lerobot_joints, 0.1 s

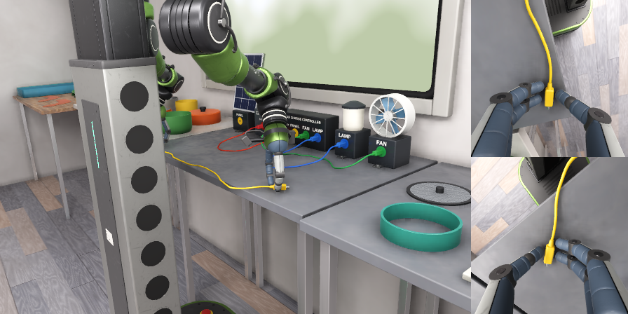R joints -24 -28 98 -21 -103 -33, 190 -213 18, 0 1 -100, 52 85 0, 16, tips 0 -16 146, 12 18 146, -12 16 147. L joints 49 -21 94 -37 -89 -63, 154 406 19, 0 0 -100, -93 36 0, 19, tips 0 18 145, 12 -17 146, -12 -19 146. Torso joints 824. Base. Camera -437 -927 371, 55 78 -28, 81 -59 -5
{"right_j1.pos": -24.3, "right_j2.pos": -28.4, "right_j3.pos": 97.6, "right_j4.pos": -21.5, "right_j5.pos": -102.9, "right_j6.pos": -32.8, "right_grip.pos": 13, "right_thumb_x.pos": 0.0, "right_thumb_y.pos": -16.5, "right_thumb_z.pos": 145.5, "right_index_x.pos": 11.5, "right_index_y.pos": 17.9, "right_index_z.pos": 146.4, "right_middle_x.pos": -11.5, "right_middle_y.pos": 16.0, "right_middle_z.pos": 146.5, "left_j1.pos": 48.7, "left_j2.pos": -21.4, "left_j3.pos": 93.6, "left_j4.pos": -37.2, "left_j5.pos": -88.5, "left_j6.pos": -63.3, "left_grip.pos": 15, "left_thumb_x.pos": 0.0, "left_thumb_y.pos": 17.8, "left_thumb_z.pos": 145.3, "left_index_x.pos": 11.5, "left_index_y.pos": -16.8, "left_index_z.pos": 146.4, "left_middle_x.pos": -11.5, "left_middle_y.pos": -19.2, "left_middle_z.pos": 146.4, "t1.pos": 824.4, "forward.pos": 0.0, "left.pos": 0.0, "turn_left.pos": 0.0}

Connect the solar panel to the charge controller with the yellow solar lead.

{"right_j1.pos": -24.3, "right_j2.pos": -28.1, "right_j3.pos": 97.0, "right_j4.pos": -21.5, "right_j5.pos": -102.5, "right_j6.pos": -32.6, "right_grip.pos": 6, "right_thumb_x.pos": 0.0, "right_thumb_y.pos": -11.5, "right_thumb_z.pos": 145.5, "right_index_x.pos": 11.5, "right_index_y.pos": 13.9, "right_index_z.pos": 146.3, "right_middle_x.pos": -11.5, "right_middle_y.pos": 11.0, "right_middle_z.pos": 146.5, "left_j1.pos": 48.7, "left_j2.pos": -21.2, "left_j3.pos": 92.9, "left_j4.pos": -37.2, "left_j5.pos": -88.1, "left_j6.pos": -62.9, "left_grip.pos": 8, "left_thumb_x.pos": 0.0, "left_thumb_y.pos": 13.3, "left_thumb_z.pos": 145.3, "left_index_x.pos": 11.5, "left_index_y.pos": -11.8, "left_index_z.pos": 146.4, "left_middle_x.pos": -11.5, "left_middle_y.pos": -14.8, "left_middle_z.pos": 146.4, "t1.pos": 824.4, "forward.pos": 0.1, "left.pos": 0.0, "turn_left.pos": 0.0}
